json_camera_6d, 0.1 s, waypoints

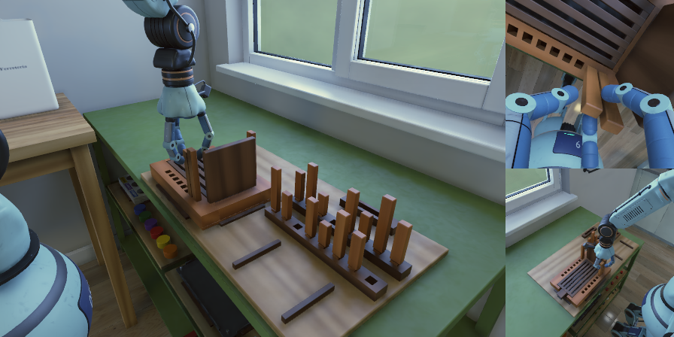R -142 -32 713, 2 89 45, 56 37 -74, 30, tips 0 -23 146, 20 12 146, -20 12 146. Base. Camera 466, -2 -88 -47
{"arm": {"position": [-0.142, -0.032, 0.713], "rotation": [0.827, -0.268, 0.495, 0.562, 0.368, -0.741], "gripper": 0.030, "thumb": [0.000, -0.023, 0.146], "index": [0.020, 0.012, 0.146], "middle": [-0.020, 0.012, 0.146]}, "base": [0.000, 0.000, 0.000]}

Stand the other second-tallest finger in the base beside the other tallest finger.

{"arm": {"position": [-0.142, -0.033, 0.713], "rotation": [0.827, -0.267, 0.495, 0.562, 0.368, -0.741], "gripper": 0.031, "thumb": [0.000, -0.023, 0.146], "index": [0.021, 0.012, 0.146], "middle": [-0.021, 0.012, 0.146]}, "base": [-0.001, 0.000, 0.000]}
